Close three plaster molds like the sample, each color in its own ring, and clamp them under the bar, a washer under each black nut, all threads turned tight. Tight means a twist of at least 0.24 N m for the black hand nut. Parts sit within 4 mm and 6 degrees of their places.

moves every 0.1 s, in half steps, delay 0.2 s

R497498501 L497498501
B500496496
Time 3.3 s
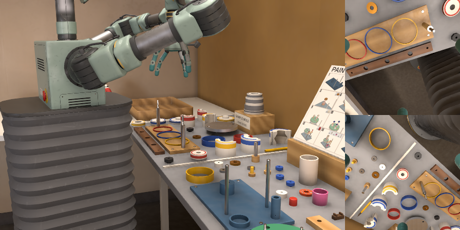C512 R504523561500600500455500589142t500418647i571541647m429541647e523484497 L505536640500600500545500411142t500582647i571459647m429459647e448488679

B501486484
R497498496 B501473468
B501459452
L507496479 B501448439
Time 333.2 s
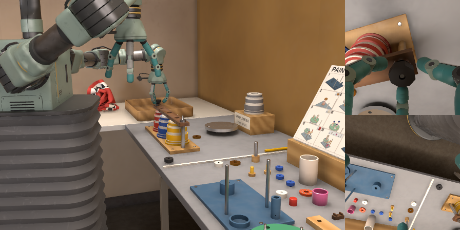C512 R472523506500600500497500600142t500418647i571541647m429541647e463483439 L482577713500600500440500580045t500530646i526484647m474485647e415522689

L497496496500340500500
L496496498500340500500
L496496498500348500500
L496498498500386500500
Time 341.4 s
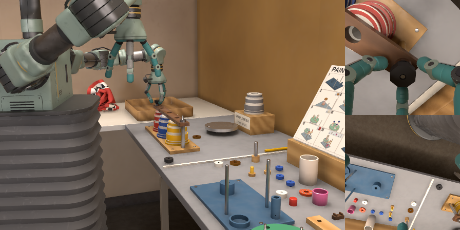C512 R472523506500600500497500600142t500418647i571541647m429541647e463483439 L482578713500600500400500502045t500530647i527485647m474485647e415523689

L499496497501430498500
L499498497
hold
hold
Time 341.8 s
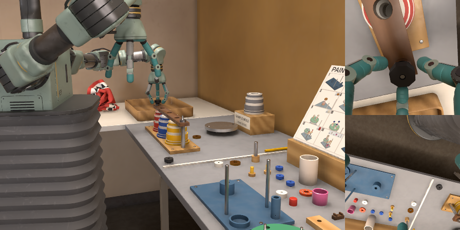C512 R472523506500600500497500600142t500418647i571541647m429541647e463483439 L482578713500600500415500447045t500530647i527485647m474485647e415524689

L496496498
Lt500495500i495503500m504503500
L496496498500502500500t500494500m505503500
L496496498500506500500t500494500i494503500m505503500
L496496498500516500500t500494500i494503500m505503500
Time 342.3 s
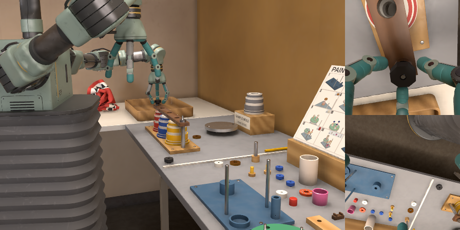C512 R472523506500600500497500600142t500418647i571541647m429541647e463483439 L482578713501600500417501444043t500529647i526485647m474485647e415524689

L496496498500528500500t500499499i494503499m505503499
L496498498500552500500t500500499i498501499m505503499
L498498499500578500500t500492497i491506496m509504496
L497498496500610500500t500484494i484511491m516508492
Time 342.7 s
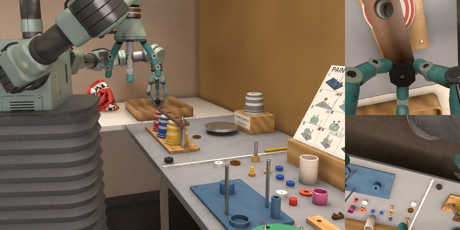C512 R472523506500600500497500600142t500418647i571541647m429541647e463483439 L481578713501600500414500450032t500524647i520488648m479488647e415524689

L497496496500632500500i483512491m516507492
L497496496502648501500
L497496496502656501500i484513491
L497496496500660500500m516506492
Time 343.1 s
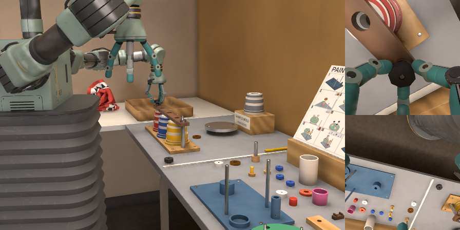C512 R472523506500600500497500600142t500418647i571541647m429541647e464483439 L481578713500600500400500494029t500522646i519487647m481491646e414524689

L497496496500660500500i484514491m518506492
L497496496500660500500t500485494i482516489m520507490
L497496496500660500500t500483492i480517487m522508488
L497496496500662500500t500482492i479517486m523509488
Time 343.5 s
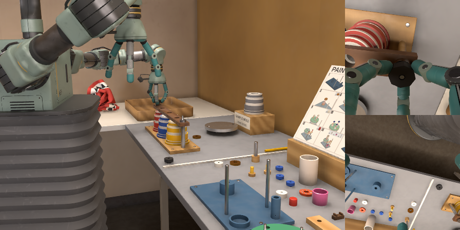C512 R472523506500600500497500600142t500418647i571541647m429541647e463483439 L482578713500600500426500567028t500522646i519487647m481490646e415523689

L497496496500662500500
L497496496500662500500m522508488
L496496498500660500500
L496496498500660500500
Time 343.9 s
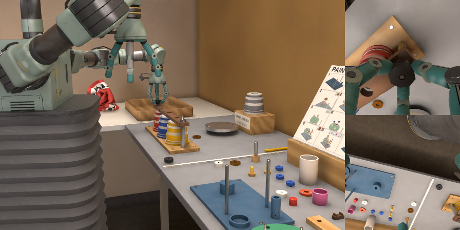C512 R472523506500600500497500600142t500418647i571541647m429541647e463483439 L482578713500600500498500600028t500522646i519488647m481490646e415522689

L496494498501660498500e504488502
L496496498501662498500
L496494498501662498500
L496496498500662500500t500483492i479518486m523507488
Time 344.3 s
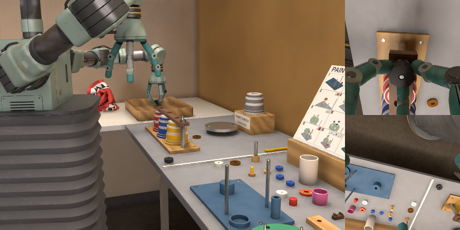C512 R472523506500600500497500600142t500418647i571541647m429541647e463483439 L482578712500600500572500570028t500522646i519488647m481490646e415521689

L496496500500660500500
L497496501500660500500
L497496501500660500500
L497496501500662500500
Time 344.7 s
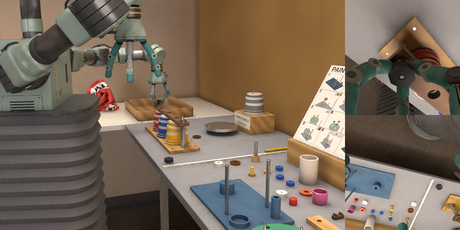C512 R472523506500600500497500600142t500418647i571541647m429541647e464483439 L482578712500600500600500495028t500522646i519488647m482490646e414519689

L498496499501662498500
L498496499501662498500
L498496499501660498500
L498496499502660501500
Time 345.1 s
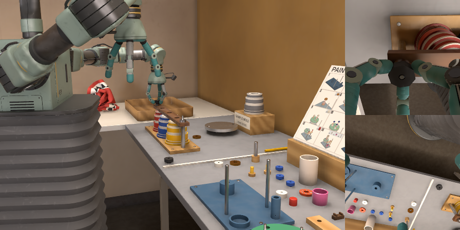C512 R472523506500600500497500600142t500418647i571541647m429541647e464483439 L481578712500600500565500424028t500522646i519488647m481490646e414519689

L498496499502654501500
L499494497502616501500i480519486m524505488
L499494497500572500500
L496496498500478500500i481522486m525502488
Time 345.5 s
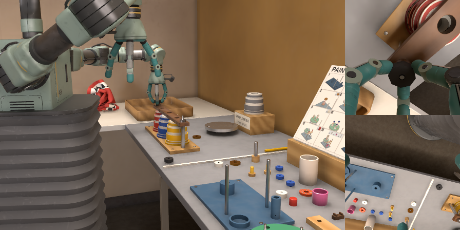C512 R472523506500600500497500600142t500418647i571541647m429541647e464483439 L481578713500600500490500401028t500522646i518487647m481491646e414518689

hold
Li483523487m526501489
hold
hold
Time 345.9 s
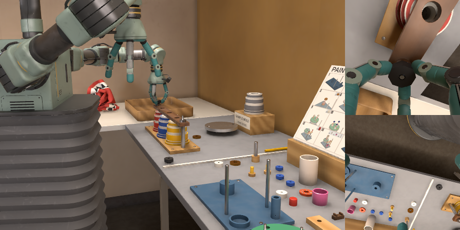C512 R472523506500600500497500600142t500418647i571541647m429541647e464483439 L481578713500600500475500403027t500522646i519488647m481491646e414518689

L502496496500498500500t500489496i485512492m514504494
L502496496500496500500t500497499i496503499m503501499
L504496497500484500500t500501500i500499500m499500500
L504496497500468500500t500502500i502499500m498499500
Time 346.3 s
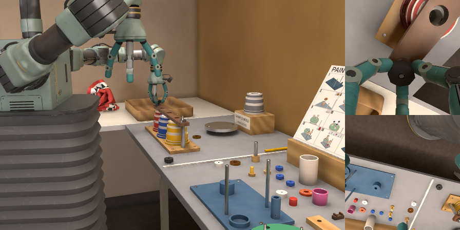C512 R472523506500600500497500600142t500418647i571541647m429541647e464483439 L481578713500600500483500401028t500522646i521489647m483490646e414518689

L504498497501442498500t500503499i503499499m498498499
L502498496501414498500t500504499i505498499m496497499
L500498496500388500500t500506500i504497500m494496500
L497496496500368500500t500504500m494496500
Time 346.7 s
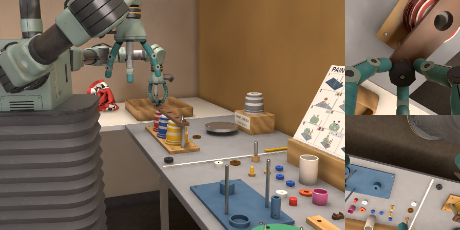C512 R472523506500600500497500600142t500418647i571541647m429541647e464483439 L481578713500600500496500400034t500526647i523488647m479489647e415519689

L497496496500358500500m496498500
L496496498500352500500m499500500
L499496497500350500500
L498496499500356500500
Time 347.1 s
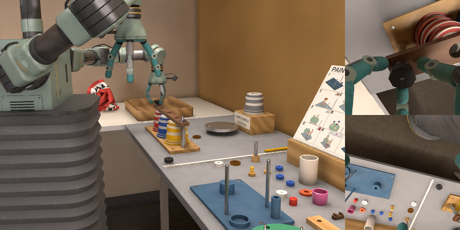C512 R472523506500600500497500600142t500418647i571541647m429541647e464483439 L482578713500600500553500415045t500530646i526485647m473484646e415519689

L499496497500392500500
L496496498501434498500
hold
hold
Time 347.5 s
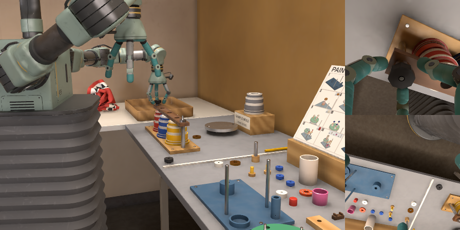C512 R472523506500600500497500600142t500418647i571541647m429541647e464483439 L482578713500600500596500472045t500530646i526485647m474485646e415520689

L497496496500496500500
hold
hold
Lt500497501i496502500m503501501
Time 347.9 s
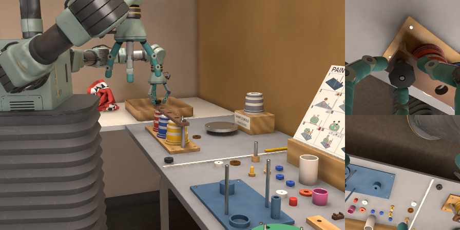C512 R472523506500600500497500600142t500418647i571541647m429541647e464483439 L482578713500600500599500485045t500530646i526485647m474485646e414520689

Lt500496501i495503500m504502501
Lt500496500m504502500
Lt500494500i495503500m505503500
Lt500494500i495503500m505503500
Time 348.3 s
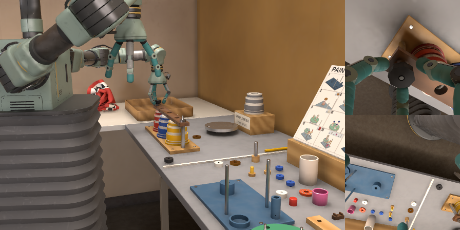C512 R472523506500600500497500600142t500418647i571541647m429541647e464483439 L482578712500600500599500485040t500528647i524486647m475486647e415520689

Lt500495500i495503500m505503500
Lt500496498i494504497m505503497
Lt500487494i483510491m516509491
Lt500483491i477513486m522512487
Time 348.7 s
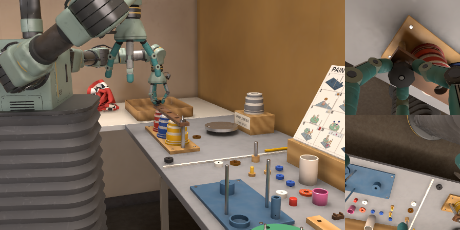C512 R472523506500600500497500600142t500418647i571541647m429541647e464483439 L482578712500600500599500485031t500523647i521488648m479488648e415520689

Li478512487
Lt500484493m520511489
Lt500482492i476514486m523513487
Lt500480490i473516483m526514484
Lt500478488i471517480m528515482
hold
Lt500484492i477513486m522511488
Lt500483492i476514485m523512487
Lt500481491i473515483m525514485
Lt500485493i478512487m520510489
L498494499t500484492i477513486m522511488
Lt500482491i474515484m524513486
Lt500479490i472516482m527514484
Lt500478489i471517480m528515482
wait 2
L496492498500508500500
L496492498500516500500
L496494500500524500500
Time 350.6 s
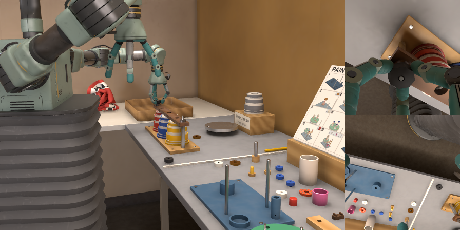C512 R472523506500600500497500600142t500418647i571541647m429541647e464483439 L482578712500600500599500485027t500521646i519489646m481489646e415520689

L496494500500528500500t500484492i477514486m523510488
L496494498501530498500t500485493i479513488m522508489
L496492498501530498500t500483492i478516486m526508487
L496494498500530500500t500481491i476518484m529509484
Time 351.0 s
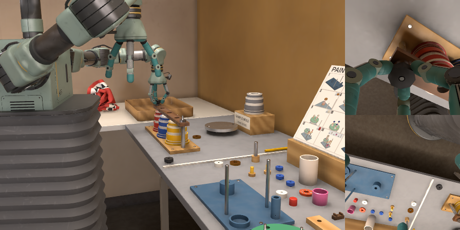C512 R472523506500600500497500600142t500418647i571541647m429541647e464483439 L482578713500600500597500476028t500521646i518488646m479491646e415520689

L496494498500530500500t500479489i474520481m532510481
L496494498500526500500i475521481m533508481
L496494498500520500500
L496494498500516500500t500479489i477523482m534505482
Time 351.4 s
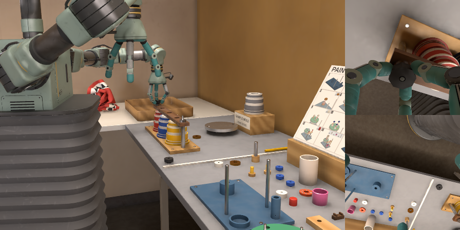C512 R472523506500600500497500600142t500418647i571541647m429541647e463483439 L482578713500600500593500462027t500521646i516486646m478493646e415520689

L496494498502514501500
L496494498502512501500i477524481m535504481
L496494498503512499500
L496494498501512498500i478526481m536503481
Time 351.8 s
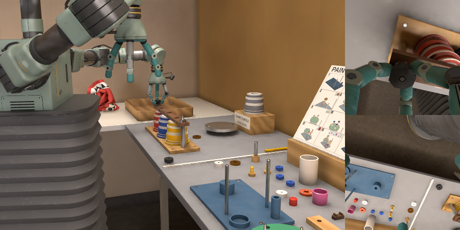C512 R472523506500600500497500600142t500418647i571541647m429541647e463483439 L482578713500600500589500454027t500521646i516486646m478494646e415520689

L496496498500498500500
Li478527480m536502481
hold
Li478527481m536501481
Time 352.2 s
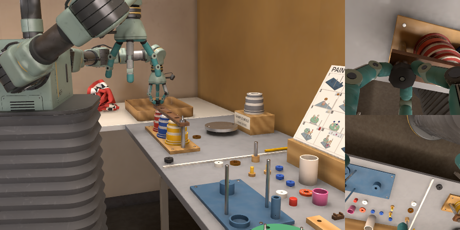C512 R472523506500600500497500600142t500418647i571541647m429541647e463483439 L482578713500600500587500450027t500521646i516486646m478494646e414520689

hold
Lt500487494i483514490m524503489
Lt500498499i497503499m504500499
L496494498t500501500i501500500m499500500
